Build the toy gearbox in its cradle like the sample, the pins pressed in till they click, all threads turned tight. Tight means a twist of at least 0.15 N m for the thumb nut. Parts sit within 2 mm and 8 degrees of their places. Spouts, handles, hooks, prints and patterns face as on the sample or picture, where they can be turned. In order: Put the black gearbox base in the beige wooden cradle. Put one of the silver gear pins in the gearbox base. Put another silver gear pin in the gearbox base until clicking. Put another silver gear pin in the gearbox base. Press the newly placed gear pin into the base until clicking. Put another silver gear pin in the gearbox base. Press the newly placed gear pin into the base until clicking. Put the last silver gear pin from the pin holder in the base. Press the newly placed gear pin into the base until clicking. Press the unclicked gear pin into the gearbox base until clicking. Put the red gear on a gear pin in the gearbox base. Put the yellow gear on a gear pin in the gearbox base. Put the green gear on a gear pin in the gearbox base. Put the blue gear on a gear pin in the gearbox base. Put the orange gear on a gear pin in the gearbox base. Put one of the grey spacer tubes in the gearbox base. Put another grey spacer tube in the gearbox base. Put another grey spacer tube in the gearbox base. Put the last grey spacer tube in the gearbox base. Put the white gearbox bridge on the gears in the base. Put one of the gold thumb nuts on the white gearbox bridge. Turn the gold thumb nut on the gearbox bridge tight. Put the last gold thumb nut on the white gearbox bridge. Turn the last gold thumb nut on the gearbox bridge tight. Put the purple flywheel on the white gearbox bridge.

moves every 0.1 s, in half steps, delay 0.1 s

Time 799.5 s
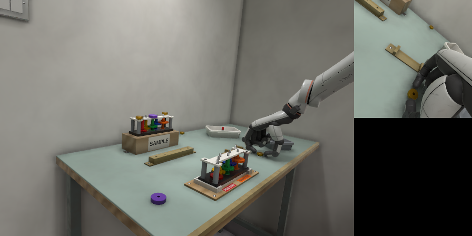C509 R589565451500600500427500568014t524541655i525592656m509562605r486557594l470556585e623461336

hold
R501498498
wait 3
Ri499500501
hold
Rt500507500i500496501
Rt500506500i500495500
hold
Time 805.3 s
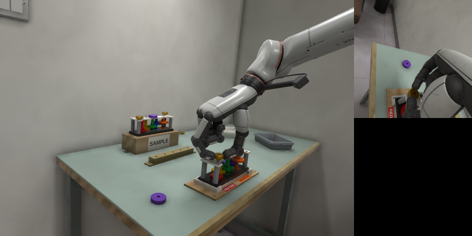C509 R531545374500600500403500476008t524546654i525587656m509563591r486559582l469558574e622455306

R504506500
hold
hold
Rt501504499i501496499m500500501r500500501l500500501
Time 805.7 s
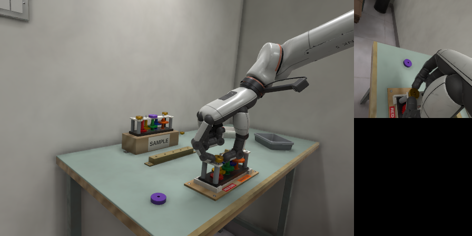C509 R531547374500600500403500476008t524546654i525587656m509563591r486559582l470558574e622455307

Rt500498500i500502500m500500502r500499502l500500502
Rt500495500i500505500m500500504r500499503l500499503
Rt496496500i503504500m500500504r500499503l501499503
Rt490499500i509500500m500500504r500500503l501499503
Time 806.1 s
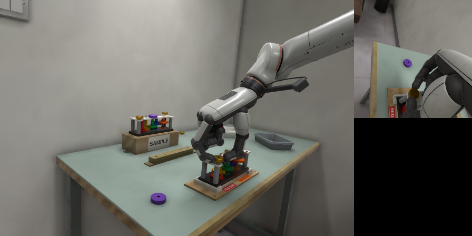C509 R531547374500600500403500476011t524544654i525589656m509563594r486558584l469558576e622455307

Rt486504500i514495500r500500503
Rt486507500i513493500m500500502l501500502
Rt493507500i507493500m500500502r500500502
Rt499507500i500494499m500500502
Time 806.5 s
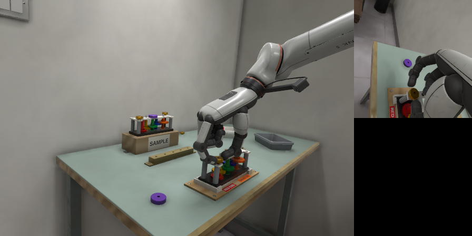C509 R531547374500600500403500476008t509546654i539587657m509563598r486558588l470557580e622455307

Rt504507499i496493498r500500502l500500501
Rt505507499i495494498m500500501
Rt505503499i497497499m500500501
Rt505502499i496498499l501500501
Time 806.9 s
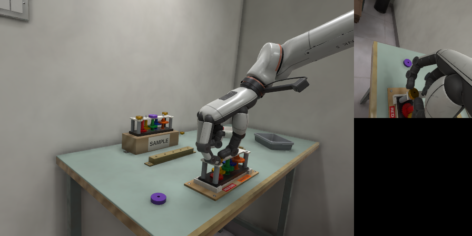C509 R531547374500600500403500476000t509553654i539580656m509563600r486558590l469557581e622455307

Rt507501499i496499499m500500501
Rt508501498i495499498
Rt509501498i494499498r500500501
Rt509501498i493499498
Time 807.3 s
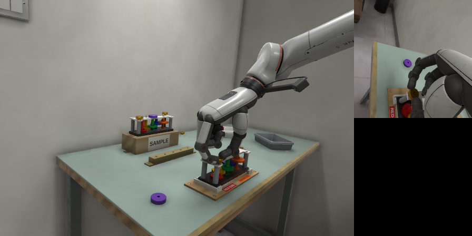C509 R531546374500600500403500476002t513550655i535583657m509563601r486558591l470557582e622455307

Rt509502498i494498498
Rt508503498i495497498
Rt506504498
Rt502497500i498502500
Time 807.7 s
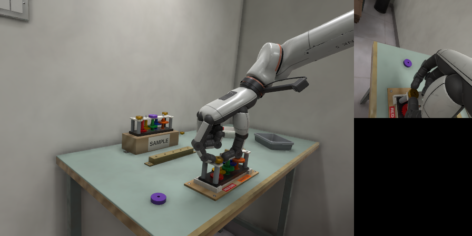C509 R531547374500600500403500476007t521547654i527587657m509563601r486558591l470557582e622455307

Rt501495500i500505500m500500501
Rt499495500i502504499
Rt493498500i507501499
Rt487503500i512497500
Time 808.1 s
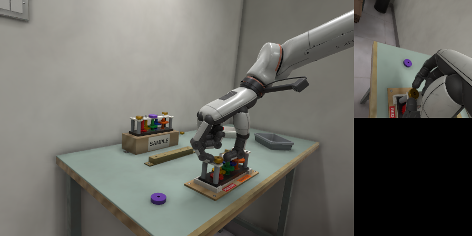C509 R531547374500600500403500476013t523543654i526591656m509563601r486558591l470557582e622455307

Rt485507500i514494500
Rt490507500i509493500
Rt497507500i503493500
Rt503507499i497493499
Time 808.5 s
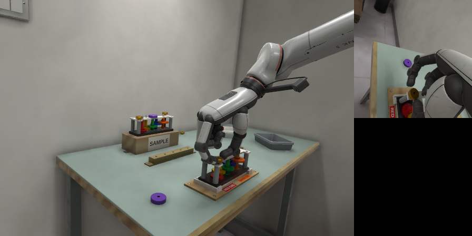C509 R531547374500600500403500476005t507548654i541586656m509563602r486558591l470557582e622455307

Rt505507499i495493499
Rt505504500i496496499
Ri497498499
Rt506501499i496499498
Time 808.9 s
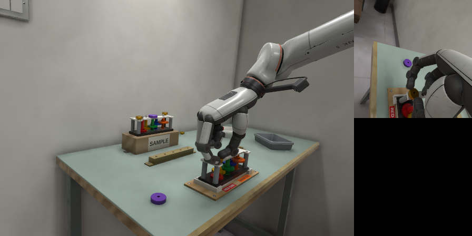C509 R531546374500600500403500476000t509553654i539580656m509563602r486558591l470557582e622455307

Rt507501498i495499498
Rt509500498i494499498
Rt510501498i494499498
Rt510502499i494498498
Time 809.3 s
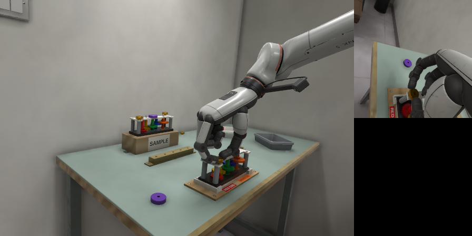C509 R531546374500600500403500476003t513550654i534584657m509563602r486558591l470557582e622455307

Rt509503499i494497498
Rt507503498
Rt503498500i497500500
Rt501495500i499503500
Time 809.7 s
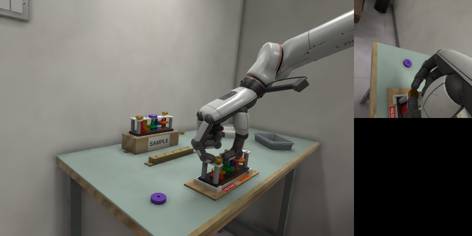C509 R531546374500600500403500476007t523547654i526588657m509563602r486558591l470557582e622455307

Rt500495500i501504499
Rt496497500i505502499
Rt489501500i510499500
Rt485505500i514495500
